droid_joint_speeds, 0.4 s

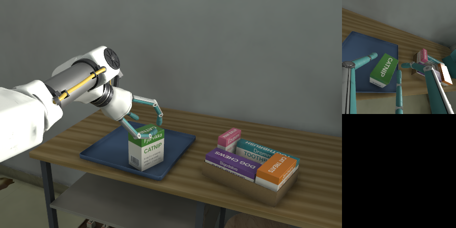R joints 115 131 -110 132 -134 50 -49, 400 -579 140, 70 -36 -61, -46 -89 0, 57, tips 0 -79 199, 12 7 199, -11 7 200. Torso joints 258. Base. Camera -368 -848 510, 89 26 -38, 29 -96 4

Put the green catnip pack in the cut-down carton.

[0.09, 0.02, -0.22, -0.03, -0.19, -0.07, 0.06, 0.67, 0.000, 0.000, 0.000, 0.000, 0.000, 0.000, 0.000, 0.000, 0.000, -0.002, 0.000, 0.000, 0.000]
